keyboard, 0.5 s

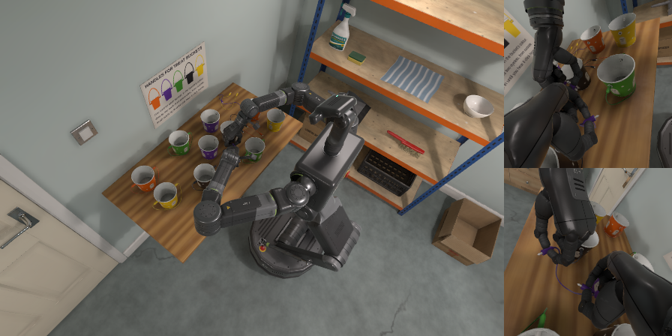R -17 1199 856, 7 99 -12, -87 0 -49, 0, tips 18 35 106, 19 55 108, 7 45 63, -11 43 56, -22 42 51. L 4 1199 763, 13 99 4, 8 2 -100, 0, tips 18 -36 106, 19 -55 108, 7 -45 63, -10 -43 57, -22 -42 51. Base. Camera 2143, 6 85 52, 100 -7 0

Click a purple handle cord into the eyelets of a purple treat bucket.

R> d13 r68 w24 e11 L> a12 r69 w6 i4 q5 j1
